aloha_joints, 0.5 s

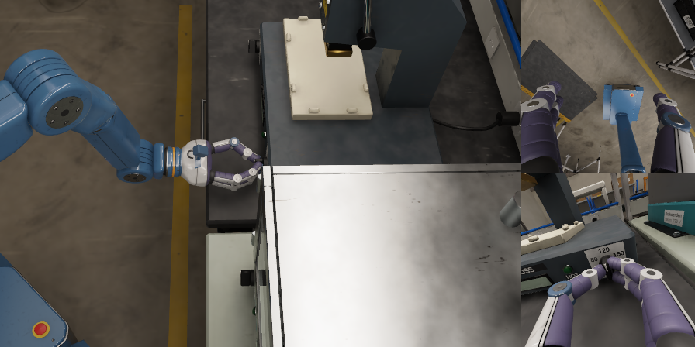R joints 104 8 87 -143 -70 -88, 698 -430 963, 73 -66 -14, -68 -70 -21, 3, tips 0 -11 144, 12 7 146, -12 12 146. L joints 133 0 64 0 -67 90, 659 225 1114, 0 0 -100, 0 -100 0, 126, tips 0 75 145, 12 -74 147, -12 -74 147. Torso joints 792. Camera 166 -857 2000, 43 33 -84, 67 -74 5
[2.315, 0.001, 1.122, -0.002, -1.175, 1.572, 1.00, 0.000, 0.075, 0.145, 0.012, -0.074, 0.147, -0.012, -0.074, 0.147, 1.812, 0.135, 1.519, -2.497, -1.225, -1.541, 0.03, 0.000, -0.011, 0.144, 0.012, 0.007, 0.146, -0.012, 0.012, 0.146, 0.792]

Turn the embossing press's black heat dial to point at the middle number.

[2.315, 0.001, 1.121, -0.002, -1.176, 1.572, 1.00, 0.000, 0.075, 0.145, 0.012, -0.074, 0.147, -0.012, -0.074, 0.147, 1.815, 0.129, 1.532, -2.494, -1.232, -1.541, 0.12, 0.000, -0.017, 0.145, 0.012, 0.014, 0.147, -0.012, 0.019, 0.146, 0.792]
